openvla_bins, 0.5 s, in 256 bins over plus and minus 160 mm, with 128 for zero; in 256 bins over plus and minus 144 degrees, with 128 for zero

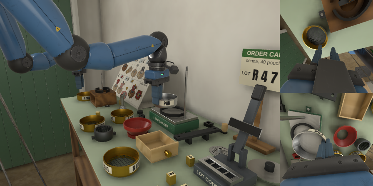R 67 30 782, 1 97 26, -69 19 -70, 3. L -348 -41 1163, 2 96 26, -2 26 -96, 30. Base. Camera 361, -2 -96 -27

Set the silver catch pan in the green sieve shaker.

155 125 139 128 131 129 0 128 128 128 128 128 128 82 128 128 128
